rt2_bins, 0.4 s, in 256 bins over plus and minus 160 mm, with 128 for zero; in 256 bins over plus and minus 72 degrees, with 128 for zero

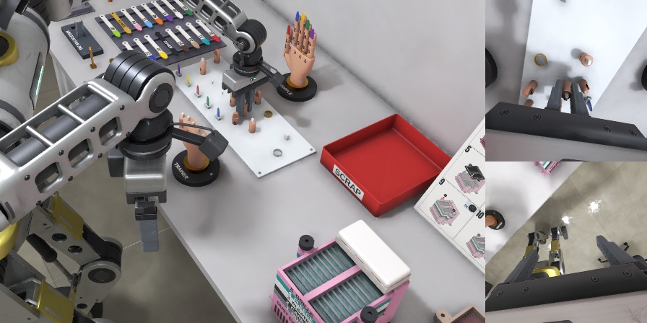R 296 -274 1157, 0 0 -100, 0 -100 0, 110. L 501 292 835, 0 0 -100, -83 -56 0, 16. Base. Camera 334 -767 1758, 11 68 -72, 99 -10 6

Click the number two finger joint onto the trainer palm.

0 128 128 128 128 128 128 0 103 103 169 128 128 128 254 128 128 128
